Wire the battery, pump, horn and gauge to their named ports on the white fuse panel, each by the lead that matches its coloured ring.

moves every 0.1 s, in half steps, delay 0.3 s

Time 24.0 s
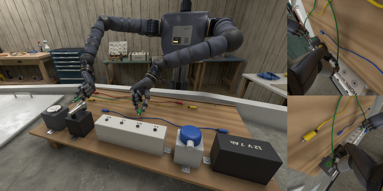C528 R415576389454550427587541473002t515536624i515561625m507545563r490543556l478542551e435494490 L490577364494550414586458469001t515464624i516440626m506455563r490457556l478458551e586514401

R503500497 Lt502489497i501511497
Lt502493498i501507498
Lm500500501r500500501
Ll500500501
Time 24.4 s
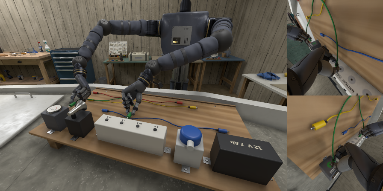C528 R413578386457550425588542478002t515535624i515561625m507545563r490542557l479542552e435498487 L484578362490550414584457466002t515464624i516440626m506455563r490457556l478458551e582515404

R496504496t502511497i502489497 L499504496t501489496i501511496
R492510491t502513496i502487496 L499512490t501487496i501514496
R492514485r500501499l500500499 L501518486e494522505
R491516484m500500499e506530486 L501520483i502514496m500500499r500500499l500500499e495528507
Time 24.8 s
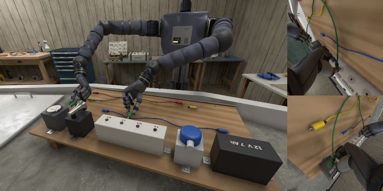C528 R413578386457550425588542478002t515536624i515561625m507545563r490542557l479542552e435498487 L484578362490550414584458466002t516465624i516439626m506455563r490457556l478458551e582515404

R494514484 L500514482i502514495e495522507
R494508487 L498508486e494514505
R494502487 L497502487e495514507
R497500487e506516489 L497500487e495516507
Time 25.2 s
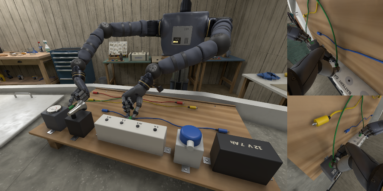C528 R411582382457551425588542478002t515536624i515561626m507545563r490543556l478542551e437504483 L484582358490550414584458466002t515465624i515440626m506455563r490457556l478458551e581520405

R498498486e505516490 L497500487e493512507
R497502487 L495500486e491510508
R498500486t501514495i502485495 L495500486t501483494i502515494e493508507
Rt501517494i503483494 Lt501480493i503518493
